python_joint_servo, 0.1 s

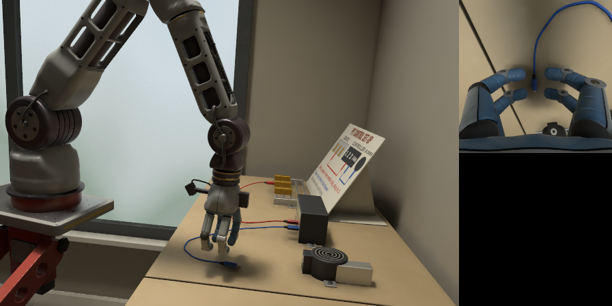R joints 87 33 122 0 27 -89, 285 -454 40, 0 2 -100, 100 3 0, 26, tips 18 -21 131, 18 21 131, -18 21 130, -18 -21 131. Torso joints 448. Base. Camera -463 -705 403, 93 30 -19, 32 -95 6
arm.servo_j([1.525, 0.570, 2.129, 0.000, 0.463, -1.556])
arm.gripper.move(0.026)
arm.move_thumb(0.018, -0.021, 0.131)
arm.move_index(0.018, 0.021, 0.131)
arm.move_middle(-0.018, 0.021, 0.130)
arm.move_ring(-0.018, -0.021, 0.131)
torso.move(0.448)
base.move(0.000, 0.000, 0.000)

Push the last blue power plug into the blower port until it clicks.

arm.servo_j([1.528, 0.570, 2.129, -0.006, 0.463, -1.553])
arm.move_thumb(0.019, -0.021, 0.131)
arm.move_index(0.018, 0.021, 0.130)
arm.move_ring(-0.018, -0.021, 0.130)
